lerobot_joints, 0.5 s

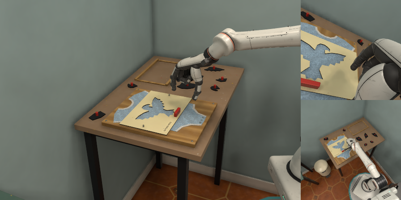R joints 30 -11 115 -16 40 5, 532 -258 90, 11 0 -99, 76 -64 9, 57, tips 21 15 177, 22 123 178, 9 62 105, -14 57 93, -30 55 84. Torso joints 301. Base. Camera 651 978 745, 2 -87 -49, -100 -1 -3
{"j1.pos": 30.0, "j2.pos": -11.2, "j3.pos": 115.0, "j4.pos": -16.4, "j5.pos": 39.7, "j6.pos": 4.8, "grip.pos": 42, "thumb_x.pos": 21.3, "thumb_y.pos": 14.8, "thumb_z.pos": 176.7, "index_x.pos": 21.6, "index_y.pos": 123.5, "index_z.pos": 178.2, "middle_x.pos": 8.6, "middle_y.pos": 61.8, "middle_z.pos": 105.3, "ring_x.pos": -13.7, "ring_y.pos": 56.8, "ring_z.pos": 93.4, "little_x.pos": -30.0, "little_y.pos": 55.1, "little_z.pos": 84.4, "t1.pos": 300.7, "forward.pos": 0.0, "left.pos": 0.0, "turn_left.pos": 0.0}

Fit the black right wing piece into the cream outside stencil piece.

{"j1.pos": 33.7, "j2.pos": -9.9, "j3.pos": 113.7, "j4.pos": -31.3, "j5.pos": 43.8, "j6.pos": 29.8, "grip.pos": 22, "thumb_x.pos": 21.3, "thumb_y.pos": 32.2, "thumb_z.pos": 176.8, "index_x.pos": 21.6, "index_y.pos": 100.4, "index_z.pos": 178.2, "middle_x.pos": 8.7, "middle_y.pos": 61.7, "middle_z.pos": 105.0, "ring_x.pos": -13.8, "ring_y.pos": 56.7, "ring_z.pos": 93.5, "little_x.pos": -29.8, "little_y.pos": 55.9, "little_z.pos": 84.2, "t1.pos": 300.7, "forward.pos": 0.0, "left.pos": 0.1, "turn_left.pos": 0.0}
